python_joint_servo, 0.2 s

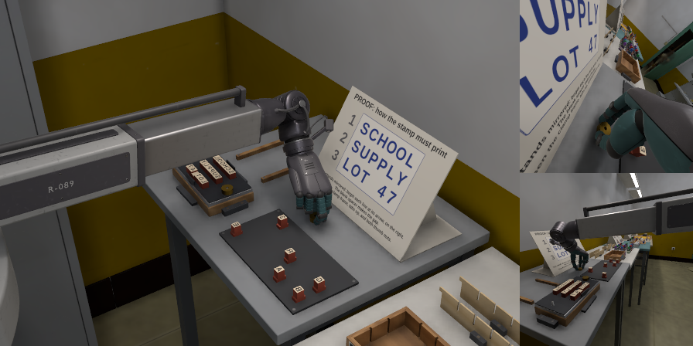R joints -14 82 248 -35 -94 108, 760 62 15, 0 1 -100, -5 -100 -1, 17, tips 16 32 121, 23 62 122, 6 66 123, -9 30 75, -17 31 66. Torso joints 693. Base. Camera 175 -1033 963, 32 76 -56, 91 -41 -4
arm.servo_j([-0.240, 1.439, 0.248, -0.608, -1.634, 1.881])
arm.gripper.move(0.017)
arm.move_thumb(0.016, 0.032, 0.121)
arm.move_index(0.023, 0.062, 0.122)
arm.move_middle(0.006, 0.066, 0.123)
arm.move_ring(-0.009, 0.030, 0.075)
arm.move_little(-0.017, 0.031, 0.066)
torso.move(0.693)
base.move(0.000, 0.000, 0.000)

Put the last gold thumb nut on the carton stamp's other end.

arm.gripper.move(0.002)
arm.move_thumb(0.016, 0.043, 0.118)
arm.move_index(0.023, 0.057, 0.121)
arm.move_middle(0.006, 0.057, 0.120)
arm.move_ring(-0.009, 0.030, 0.072)
arm.move_little(-0.016, 0.030, 0.062)
